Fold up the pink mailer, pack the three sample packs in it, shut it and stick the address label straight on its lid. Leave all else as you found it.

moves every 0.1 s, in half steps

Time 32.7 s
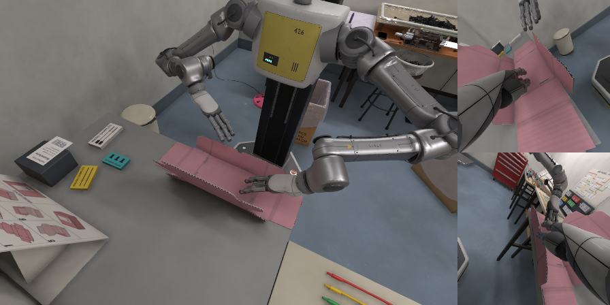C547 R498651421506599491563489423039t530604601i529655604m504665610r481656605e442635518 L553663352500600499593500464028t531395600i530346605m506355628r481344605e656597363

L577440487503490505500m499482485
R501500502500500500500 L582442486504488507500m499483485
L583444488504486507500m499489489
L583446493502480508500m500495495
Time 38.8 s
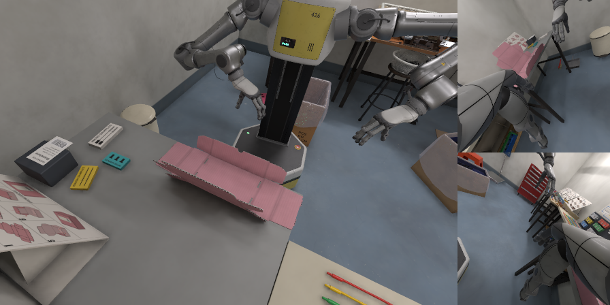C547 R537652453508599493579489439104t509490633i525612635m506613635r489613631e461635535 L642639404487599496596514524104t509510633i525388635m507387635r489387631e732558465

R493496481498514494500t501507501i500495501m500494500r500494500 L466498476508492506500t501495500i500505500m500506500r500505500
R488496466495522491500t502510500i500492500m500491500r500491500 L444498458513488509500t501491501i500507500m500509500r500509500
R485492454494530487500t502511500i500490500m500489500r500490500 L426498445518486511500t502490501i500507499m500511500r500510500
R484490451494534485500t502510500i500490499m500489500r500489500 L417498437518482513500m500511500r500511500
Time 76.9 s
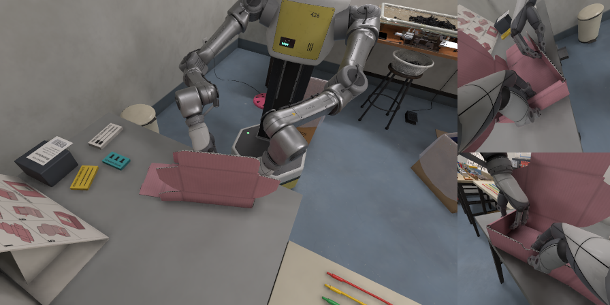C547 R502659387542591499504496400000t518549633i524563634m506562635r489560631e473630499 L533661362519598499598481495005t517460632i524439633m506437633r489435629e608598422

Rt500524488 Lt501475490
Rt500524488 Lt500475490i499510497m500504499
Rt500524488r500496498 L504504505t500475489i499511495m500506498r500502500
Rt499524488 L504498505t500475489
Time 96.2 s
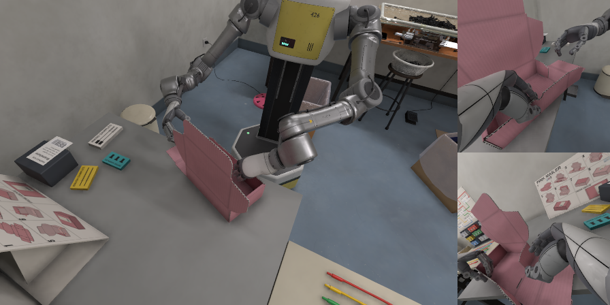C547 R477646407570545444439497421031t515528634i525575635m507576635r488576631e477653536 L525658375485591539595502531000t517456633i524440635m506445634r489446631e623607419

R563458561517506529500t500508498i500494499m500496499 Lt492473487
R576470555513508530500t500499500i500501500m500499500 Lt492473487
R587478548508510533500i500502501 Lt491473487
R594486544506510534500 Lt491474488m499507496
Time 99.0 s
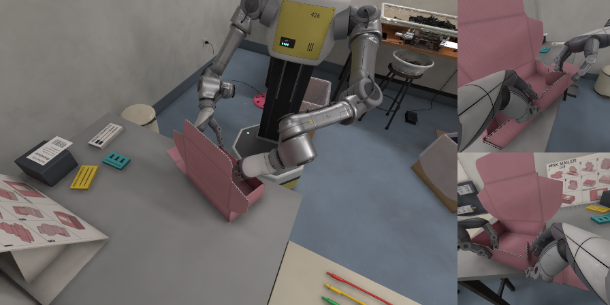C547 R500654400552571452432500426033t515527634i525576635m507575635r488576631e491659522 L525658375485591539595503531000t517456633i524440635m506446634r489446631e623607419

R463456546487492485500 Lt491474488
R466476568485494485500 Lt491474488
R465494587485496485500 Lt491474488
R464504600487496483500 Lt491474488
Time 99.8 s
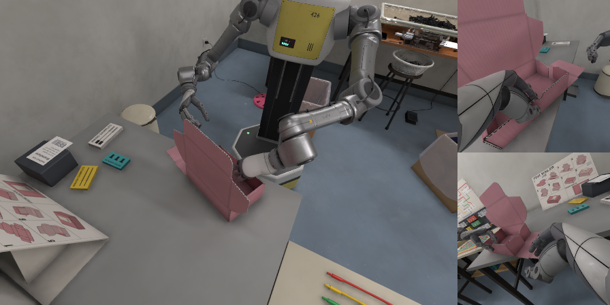C547 R485655436569546444437500422032t515527634i525575635m507575635r488576631e484658565 L525658375485591539595503531000t517456633i524440635m506446634r489446631e623607419

R466576556490500486500 Lt491474488
R473586535490500488500 Lt491474488
R482582511 Lt491474488
R493568490499500496500 Lt491474488
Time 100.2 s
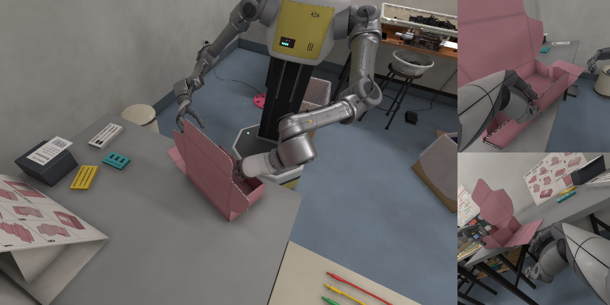C547 R480673441572538442437500422032t515527634i525575635m507575635r488576631e484655576 L525658375485591539595502531000t517457633i524440635m506446634r489446631e623607419

R501544483 Lt491474488
R501518489 Lt491474488
R501504498 Lt491474488
Lt491474488
Lt491474488
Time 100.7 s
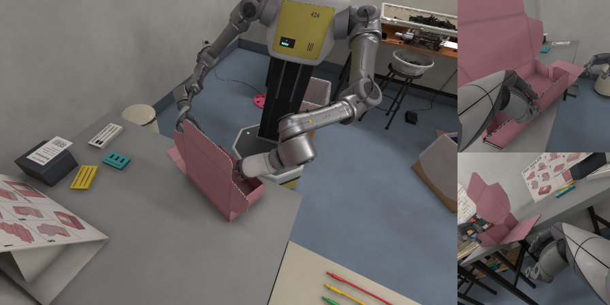C547 R480677439572537442437500422032t515527634i525575635m507575635r488576631e484656573 L525658375485591539595502531000t517457633i524440635m506446634r489446631e623607419

R503498497 Lt491474488
R507498490 Lt491474488
R512496476 Lt491474488
R517496464 Lt491474488
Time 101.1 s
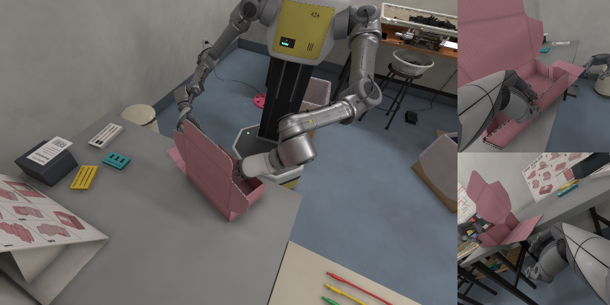C547 R481676435572537442438500422032t515527634i525575635m507575635r488576631e485657571 L525658375485591539595502531000t517457633i524440635m506446634r489446631e623607419

R521494457 Lt491474488
R522496454 Lt491474488i498517492
R520494455 Lt491474488
R519490459 Lt491473488
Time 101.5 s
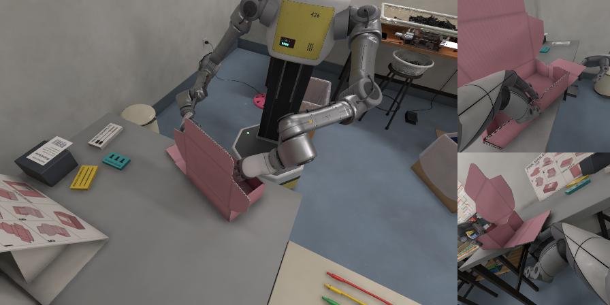C547 R486675426573537442438500422032t515527634i525575635m507575635r488576631e487661561 L525658375485591539595502532000t517457633i526440634m506446634r489446631e623607419

R519482463 Lt491473488i496516494m500506497
R518470470 Lt491473488i496515494
R517462474 Lt491473487
R516458477501500502500 Lt491473488i496516493
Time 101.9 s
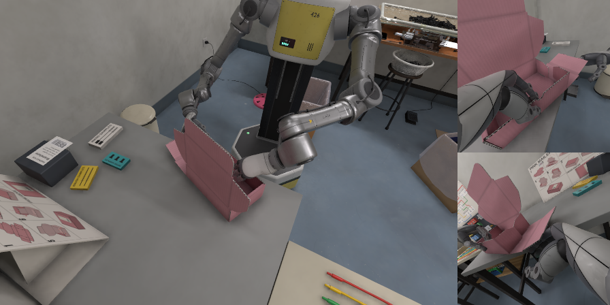C547 R489670420572538442437501422031t515527634i525575635m506573635r488576631e490663554 L525658375485591539595502532000t517457633i526440635m506446634r489446631e623607419

R514456475502496506500i499500500 Lt491473488
R511462474505488511500 Lt491473488
R506468471508482514500 Lt491473488i498517493
R503472468510478520500 Lt491473488
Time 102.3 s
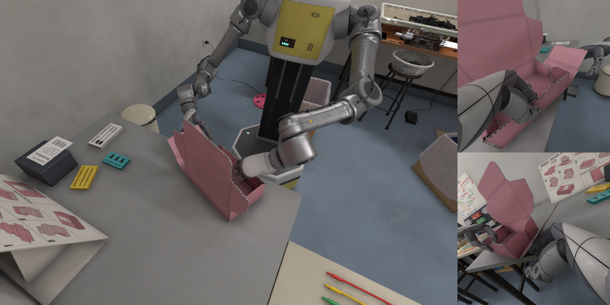C547 R491663415573544449443500418031t515527634i524574635m507575635r488573631e485660547 L525658375485591539595502531000t517457633i524441635m506446634r489446631e623607419

R499478469505478524500i501502500 Lt491473488
R499482473497478524500 Lt491472487i496516493
R495488476488480524500 Lt491472487i496515493m500505497
R493492477482482524500i501503501 Lt491472487
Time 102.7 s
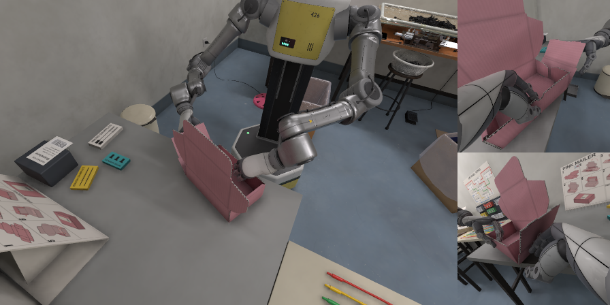C547 R490660409572557459458489410031t515527634i524573635m507575635r488575631e475651539 L525658375485591539595502532000t517457633i525441635m506446634r489446631e623607419

R491494478478484525500 Lt491472488i496516493
R493494477476484526500i501503501e487484477 Lt491473488m499505498
R493494477476482524500e487482477 Lt491473488
R494496479478482523500 Lt491473487i498518492
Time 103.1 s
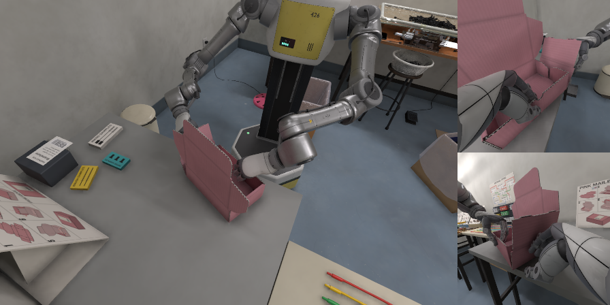C547 R488659403565563458476464410032t515527634i525574635m507575635r488575631e471647535 L525658375485591539595502531000t517457633i523440635m506446634r489446631e623607419

R493496481478484523500 Lt491473488m500507497
R493496481476484524500i501504500 Lt491473488
R493496481476484524500t499497500i501508500m500503500r500503500 Lt491473488
R496496485478482523500 Lt491473488m500506497
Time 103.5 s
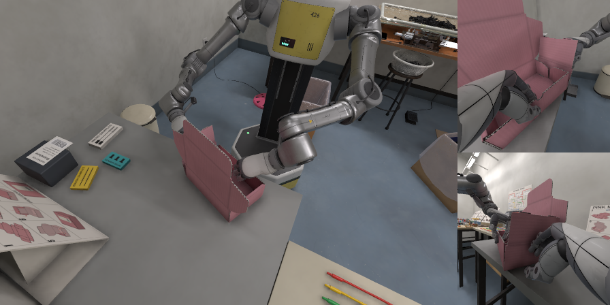C547 R486659399559566454495446416035t514525634i526576635m507576635r488577631e470644530 L525658375485591539595502531000t517457633i522441634m507445634r489446631e623607419

R496496487478482525500i500508500 Lt491473488
R495496489478484525500 Lt491473488
R495492489478484523500t499497500i499508500m500503500r500503500 Lt491473488
R495488491478484523500t499493500i499511500m500507500r500507500 Lt491473488
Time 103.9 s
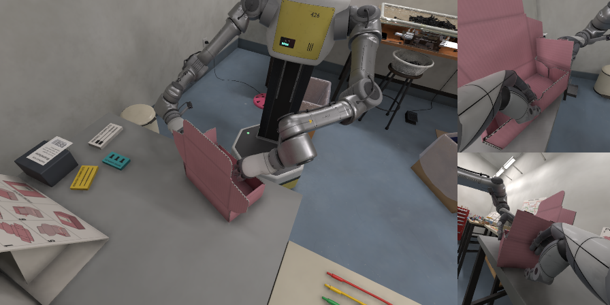C547 R484658397553568449516433428042t514523634i525582635m507579635r488580631e472644524 L525658375485591539595502531000t517457633i522441634m507445634r489446631e623607419

R495484491479484523500t499493500i500513500m500507500r500507500 Lt491473488
R496476493481484520500 Lt491473488
R498474492481486520500 Lt491473488
R500474492481486520500t500499500i500503501 Lt491473488
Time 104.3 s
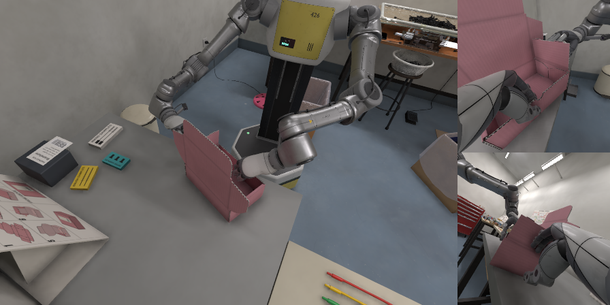C547 R482653395548567444535427442055t513517634i525590635m507585635r488586631e472643519 L525658375485591539595502531000t517457633i522441634m507445634r489446631e623607419

R505478488485488515500t499496500i500505500m500503500r500504500 Lt491473488
R512482484492492509500i500505500m500504500 Lt491473488
R517486479498496507500i500506500 Lt491473488
R522490477502500506500t500498500m500503500r500502500 Lt491473488
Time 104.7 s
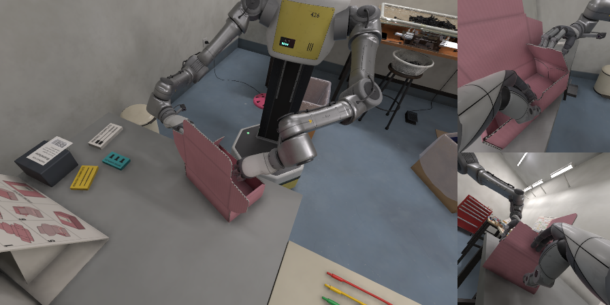C547 R484649391547567443543426448060t512513634i525590635m507589635r488589631e473641514 L525658375485591539595502531000t517457633i522441634m507445634r489446631e623607419

R526492474506500505500 Lt491473487
R526496474508500506500i501505500 Lt491473487
R522498477510502507500 Lt491473487
R516500485508502506500i500498500 Lt491473487
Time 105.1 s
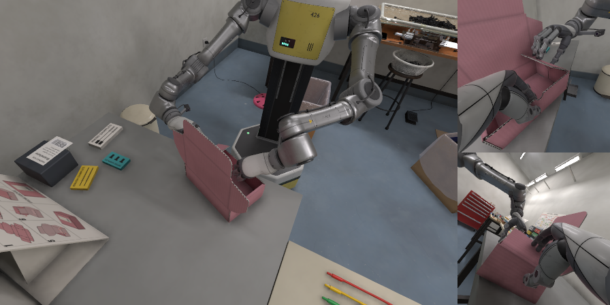C547 R489648386544572447546431444064t512512634i525596635m507589635r488590631e473638510 L525658375485591539595503531000t517457633i522441634m507445634r489446631e623607419

R510500493505500503500i500495500 Lt491473487m499507496
R505500496502500501500m499502501 Lt491473488i500517492
Ri500497500 Lt491473488
Rm499502501 Lt491473488i499517493
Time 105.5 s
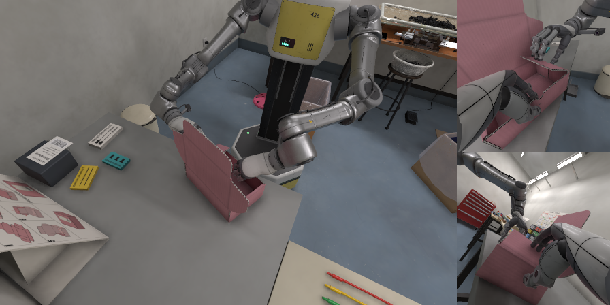C547 R489649386543573447546432443062t512512634i525591635m506590635r488590631e473637509 L525658375485591539595502531000t517457633i525440635m507445634r489446631e623607419

Ri500499500m500502501 Lt491473488i497515494
R502502499t501503500i500497500m500497500r501496500 Lt491473488
R502504499i500499500m500499500 Lt491473488i498516493
R501510502t501512499i499494500m500496499 Lt491473488
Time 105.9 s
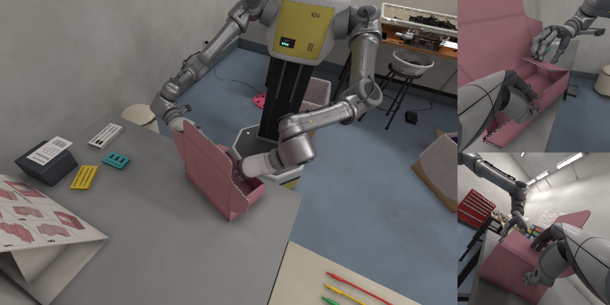C547 R489649386543573447546432443059t513515634i525589635m506590635r489587631e473637509 L525658375485591539595502531000t517456633i525440635m507445634r489446631e623607419

R499514504500500500500t501521497i499488499m500492499r500499500 Lt491474488
R499516504t501522497i499487499m500490499r500496500 Lt491473488
R501516502503500503500t502526493i499481497m500488498r500495500 Lt491473488
R502516499508500506500t500516496m500489499 Lt491473488
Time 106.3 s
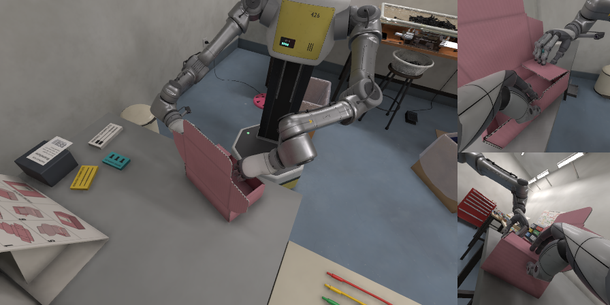C547 R488652386542574448547433442025t517537631i524577635m506579634r489583631e473638510 L525658375485591539595502532000t517457633i525440635m507445634r489446631e623607419

R502514499510500507500t497482503i501502500m500500501 Lt491473488
R506512498512500511500t497488504i501502501m500503502r500498500 Lt491473488
R507514496517500514500t498494503i500500501m500502501r500495500 Lt491473488
R507514496520500517500t500505499r500493500 Lt491473488m499507497
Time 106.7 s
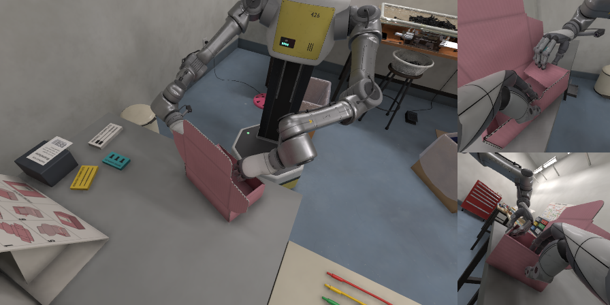C547 R489655386536582456552443436035t515529634i525579635m506580635r489579631e471635508 L525658375485591539595502532000t517457633i525440635m507445634r489446631e623607419

R507512496522500519500t500506499 Lt491473488
R505514496525500520500t500503499r500499500 Lt491473488
R505514496525500520500t499501500r500499500 Lt491473487
R503514497527500521500t500502500i500496499m500498500 Lt491473487m500507496
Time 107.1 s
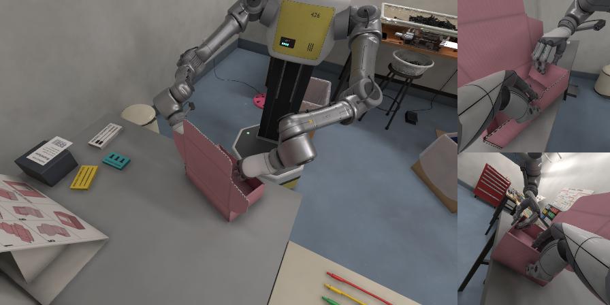C547 R489657386525592469558460429030t516532633i524578635m506579635r489577631e469629504 L525658375485591539595502532000t517457633i525440635m506446634r489446631e623607419

R503512497527500521500t500503500i500495499 Lt491473487
R501508498525500520500t500504499i500494499m500497499 Lt491474488
R502506499523500521500t500505498i500494499m500497499 Lt491474488m499507497
R501504502523500521500t500506498i500494499m500497499r500498500 Lt491474488
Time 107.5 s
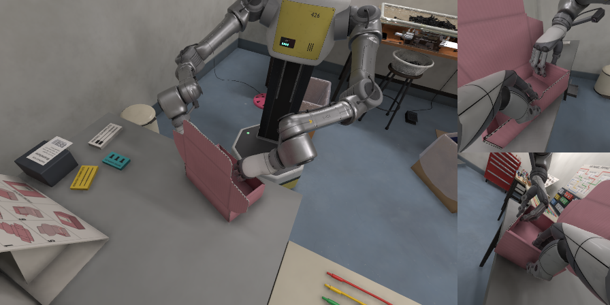C547 R489660386509599489563486424022t516537632i525574635m506576634r489576631e469622497 L525658375485591539595502532000t517457633i525440635m506445634r489446631e624607419

R501504502522500519500t500505499i500494499 Lt491473488
R502504499522500519500t499505499m500498500 Lt491474488m500507496
R500506500522500519500t499505499i499493499m500497500r500498500 Lt491474488
R499510502522500519500t500507498i499492499 Lt491474488
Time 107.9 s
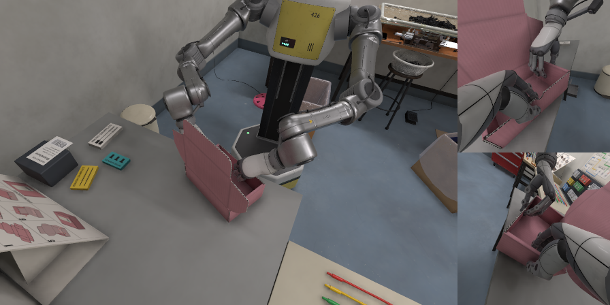C547 R489660386496600505563506423020t517538632i525574635m506575634r489575631e472616489 L525658375485591539595502532000t517456633i525440635m507445634r489446631e623607419

R497512503525500520500t500509498i499491499m500497500 Lt491474488
R495516504522500519500t500510497r500498499 Lt491474488m499507497
R493518506519500515500t500512496i499491498m500496499 Lt491474488
R490518509510500507500t501513495i499491498r500498500 Lt491474488
